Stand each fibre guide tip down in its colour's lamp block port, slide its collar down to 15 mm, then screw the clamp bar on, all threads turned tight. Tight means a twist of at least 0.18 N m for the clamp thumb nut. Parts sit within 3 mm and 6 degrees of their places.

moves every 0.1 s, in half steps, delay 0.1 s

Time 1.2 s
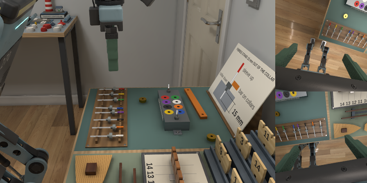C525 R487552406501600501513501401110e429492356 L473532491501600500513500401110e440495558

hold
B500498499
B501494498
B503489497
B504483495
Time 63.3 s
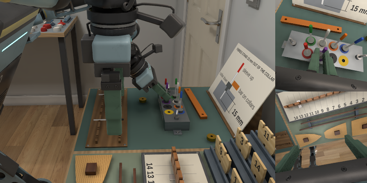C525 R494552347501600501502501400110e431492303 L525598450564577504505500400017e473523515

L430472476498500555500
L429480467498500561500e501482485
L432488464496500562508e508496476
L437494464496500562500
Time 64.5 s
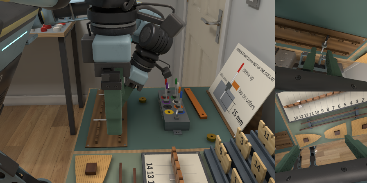C525 R494552347501600501502501400110e431492303 L487596430444583497504500400025e480539496

L479518491499500530500
L490510497499500515500
L497504499
hold
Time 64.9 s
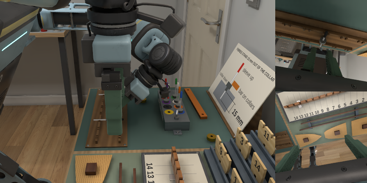C525 R494552347501600501502501400110e431492303 L483599429429571497504500400025e480545493

hold
L485514499500500500492
L470528499
L468534500
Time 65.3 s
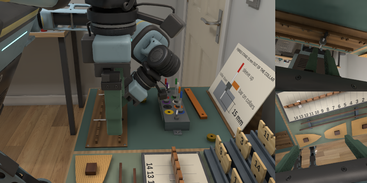C525 R494552347501600501502501400110e431492303 L479603429429571497504500400017e480547495

L472528500e499506509
L480520499
L490510497
L496504500
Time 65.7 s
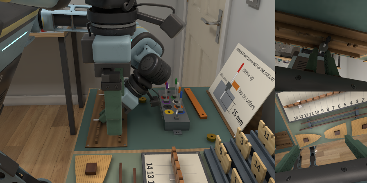C525 R494552347501600501502501400110e431492303 L476606428429571497504500400017e480548496

hold
hold
L502500499500500500484
hold
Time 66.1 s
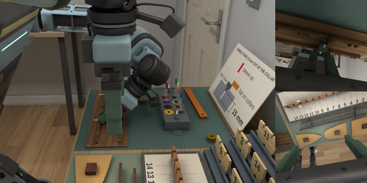C525 R494552347501600501502501400110e431492303 L475606428429571497504500400007e480548496

L500500500
hold
hold
hold
L503478501500500496500
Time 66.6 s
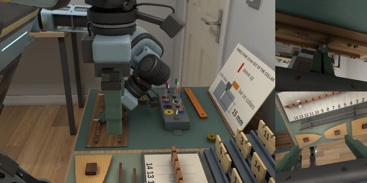C525 R494552347501600501502501400110e431492303 L475606428429571497504500400003e480548496

L510456505501500487500
L531444514502500467500
L551446521503500447500
L563458525503500437500e486414536
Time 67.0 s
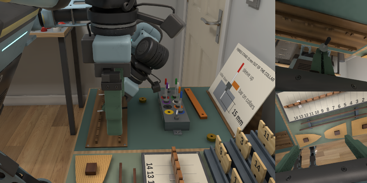C525 R494552347501600501502501400110e431492303 L482596431448585498504500400003e479536501

L568476527503500435500e483424533
L572488526503500435500e481436529
L575492522504500434500
L575498522504500434500
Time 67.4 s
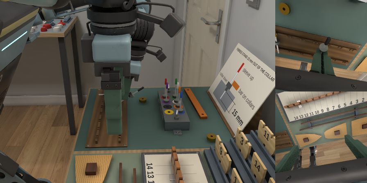C525 R494552347501600501502501400110e431492303 L499592437500600501505501400003e475522507

L575500522503500435500
L576502520503500435500
L576504518504500434500e493478498
L574506514503500437500
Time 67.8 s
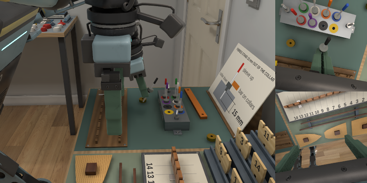C525 R494552347501600501502501400110e431492303 L515593441547588503505501400003e473516509

L568508508504500443500
L553516505501500459500
L540520504501500474500
L523516504
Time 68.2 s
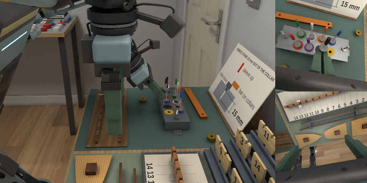C525 R494552347501600501502501400110e431492303 L525595442568574504505500400003e475520507

hold
hold
L500500500500500500500
L500500500
L500504500
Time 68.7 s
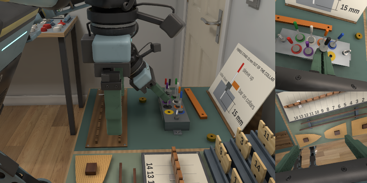C525 R494552347501600501502501400110e431492303 L526596442569573504505500400003e475521506

L500508500
L500510500e502500493
L500512500
L500510500
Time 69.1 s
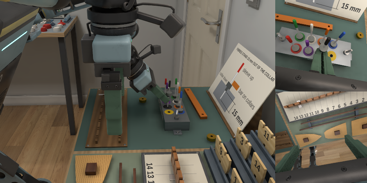C525 R494552347501600501502501400110e431492303 L526598442569573504505500400003e475521506

L498512501
L498512501
L500512500
hold
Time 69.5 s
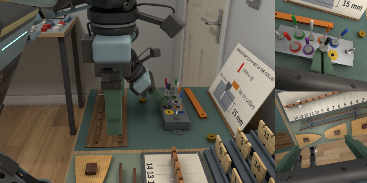C525 R494552347501600501502501400110e431492303 L526601442569572504505500400003e476523505

L500502500
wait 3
L500500500500500500521
hold
hold
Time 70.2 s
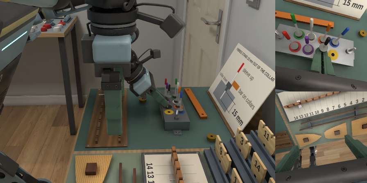C525 R494552347501600501502501400110e431492303 L526601442569573504505500400012e476523505

hold
hold
L498488501
L498470501500500500503
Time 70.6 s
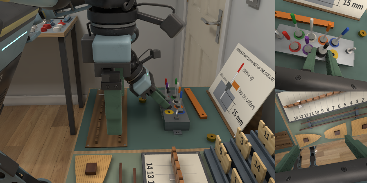C525 R494552347501600501502501400110e431492303 L526601442569573504505500400024e476523506

L508460499
L519460499e492474501
L517474500
hold
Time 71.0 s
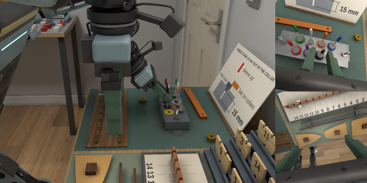C525 R494552347501600501502501400110e431492303 L528593442569572504505500400027e474518506

hold
L500500500500500500483
hold
hold
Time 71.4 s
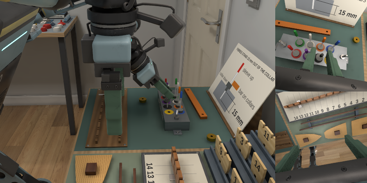C525 R494552347501600501502501400110e431492303 L528592442569573504505500400012e474518506

hold
hold
L500514500
L498530501
L498534501
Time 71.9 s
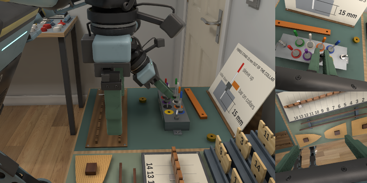C525 R494552347501600501502501400110e431492303 L528594442569573504505500400010e475520506

L500526500
L500518500
L498514501500500500500
L498514501
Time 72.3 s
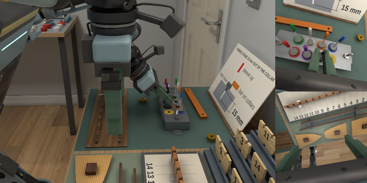C525 R494552347501600501502501400110e431492303 L528599442569572504505500400010e476523506

hold
hold
L478490504499500515507e492478507
L454476509499500530500
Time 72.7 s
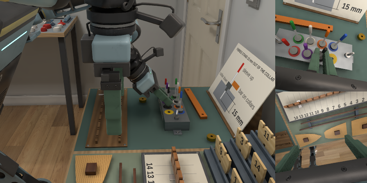C525 R494552347501600501502501400110e431492303 L527599443566575504505501400017e475522506

L437466520498500544500
L427472533498500555500
L425480540498500561500
L429488543498500561508
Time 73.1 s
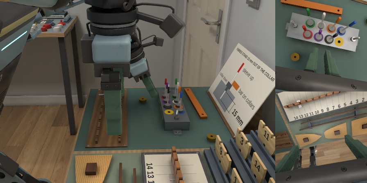C525 R494552347501600501502501400110e431492303 L510593450529596502505501400023e471516516

L433494543496500562500e486512542
L436498544496500562500e490516534
L436502546496500562500
L439504547498500561500
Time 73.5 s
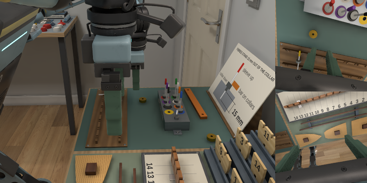C525 R494552347501600501502501400110e431492303 L496593459485599500504500400025e468520524

L443508546498500561500
L446510544498500561500
L451514538497500559500
L457518532498500555500e508540499
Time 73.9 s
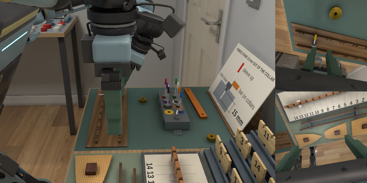C525 R494552347501600501502501400110e431492303 L486595467449586498504500400025e469530527

L467520521498502544500
L479518512499502530500
L489512504499500515500
hold
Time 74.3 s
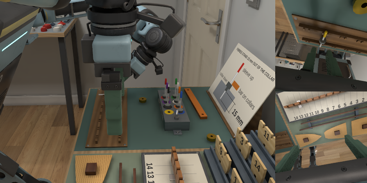C525 R494552347501600501502501400110e431492303 L481599471429571497504500400025e471536526

L500500500
hold
L498502501500500500492
L485516499
L471528498
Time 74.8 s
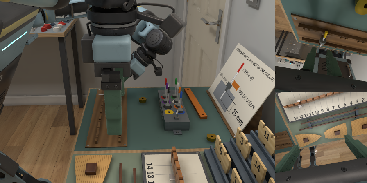C525 R494552347501600501502501400110e431492303 L480599471429571497504499400016e471537527

L470532499502500499500
L474526499
L482518498
L489510500
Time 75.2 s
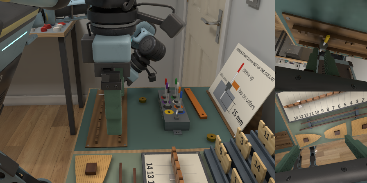C525 R494552347501600501502501400110e431492303 L474605470430571498504500400017e470539528

L496504500
hold
L500500500500500500484
hold
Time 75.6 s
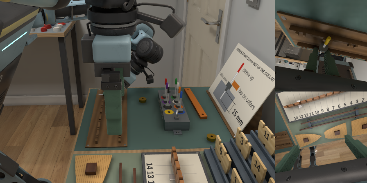C525 R494552347501600501502501400110e431492303 L474606470430571498504500400016e470539529

hold
hold
hold
hold
L502480495499500496500
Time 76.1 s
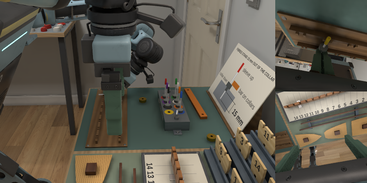C525 R494552347501600501502501400110e431492303 L474606470430571498504500400003e470539529

L512458487500500489500
L533444464502500467500e501442487
L552446441503500447500e503424473
L566458427503500437500
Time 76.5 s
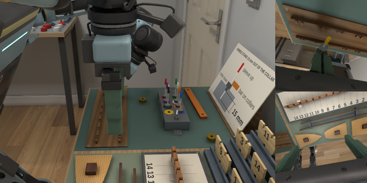C525 R494552347501600501502501400110e431493303 L480596463447585499504501400003e470529526

L572474427503500435500
L576486432503500435500
L580494435502498433500
L579498439502500433500e505456447
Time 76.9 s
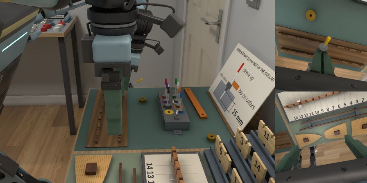C525 R494552347501600501502501400110e431492303 L498592446500600501505501400003e471518516

L580500445502500433500
L579504454504500434500
L579508461503500435500
L576508470503500435500
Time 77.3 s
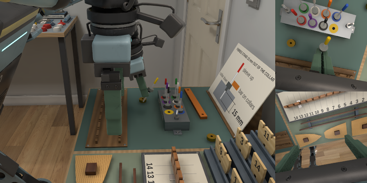C525 R494552347501600501502501400110e431492303 L513592438541591503505501400003e473512504

L571510479503500441500
L557518486500500457500e513516461
L541522495501500474500
L522516500
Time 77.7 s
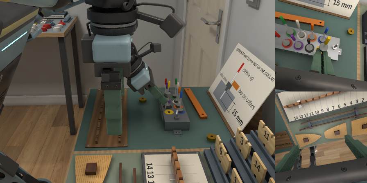C525 R494552347501600501502501400110e431492303 L525595434568573504505500400003e475514496

hold
L501500502
hold
hold
L501504502
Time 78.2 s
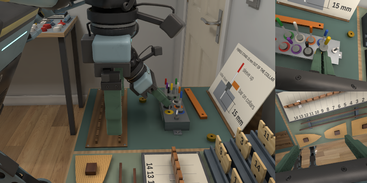C525 R494552347501600501502501400110e431492303 L526596434569572504505501400003e475515495

L501508502
L500512500
L500512500
L498512501
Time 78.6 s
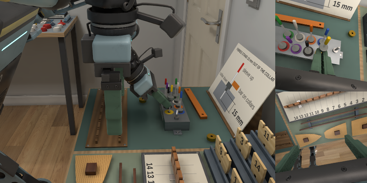C525 R494552347501600501502501400110e431492303 L526598434569573504505501400003e476517495

L498512501
L500512500
L500510500
L500508500
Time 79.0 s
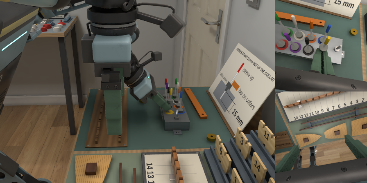C525 R494552347501600501502501400110e431492303 L526600434569573504505501400003e476519495

hold
hold
L500500500500500500521
hold
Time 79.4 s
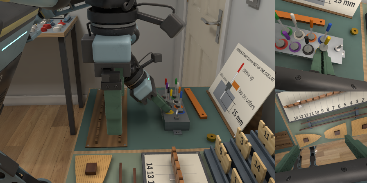C525 R494552347501600501502501400110e431492303 L526601434569573504505501400003e477519495

hold
hold
hold
L500488500
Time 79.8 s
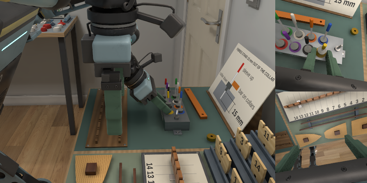C525 R494552347501600501502501400110e431492303 L526601434569573504505501400024e477519495

L498472501500500500503e493478503
L506460500e490470506
L517458500e491478505
L518470502e494486507
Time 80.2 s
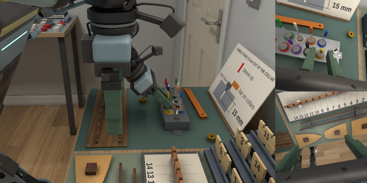C525 R494552347501600501502501400110e431492303 L528594434569573504505501400027e475514496

Le497494503
hold
L497502499500500500483
hold
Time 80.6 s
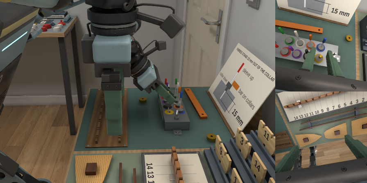C525 R494552347501600501502501400110e431492303 L529592434569573504505501400019e475514496

hold
L500500500
hold
L500512500
L500530500
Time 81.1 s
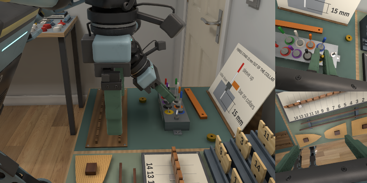C525 R494552347501600501502501400110e431492303 L529592434569572504505501400010e475514496

L500536500
L500528500
L500518500e502504495
L498514501
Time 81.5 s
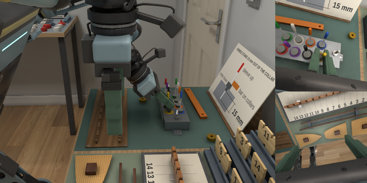C525 R494552347501600501502501400110e431492303 L529598434569572504505501400010e476518495

L500510500
hold
hold
L481484501498500501507
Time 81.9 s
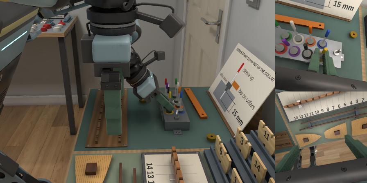C525 R494552347501600501502501400110e431492303 L529599434569572504505501400010e476518494

L462462502501502504500
L455446507511516517500
L455446511522532534500
L468454517530544538500
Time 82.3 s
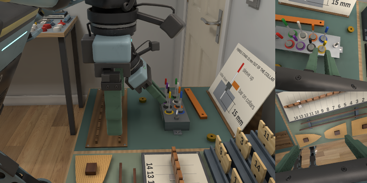C525 R494552347501600501502501400110e431492303 L520590436560580503493509401017e472509500

L482466520532552537516
L494472524529558536500e487486527
L500474528526562535500e497510536
L507474534523564532500e504532543
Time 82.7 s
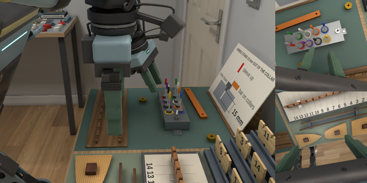C525 R494552347501600501502501400110e431492303 L517583441538593502450522416033e470506506

L516478541519564531500e511554545
L524480546515564528500e514568542
L536480555511564528500e512564532
L546482564508564527500e512552515
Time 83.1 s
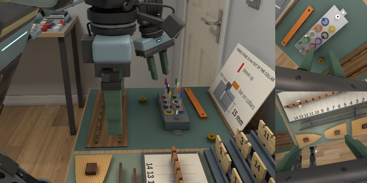C525 R494552347501600501502501400110e431492303 L522578451516599500414514451033e472519515

L555484571507558523500e508534503
L559488569505550518500
L552492557502536512500
L539496541500524506500
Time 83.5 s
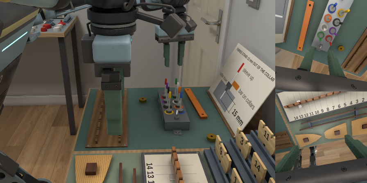C525 R494552347501600501502501400110e431492303 L534576465501600500401501485033e474525514

L521498522
hold
hold
hold
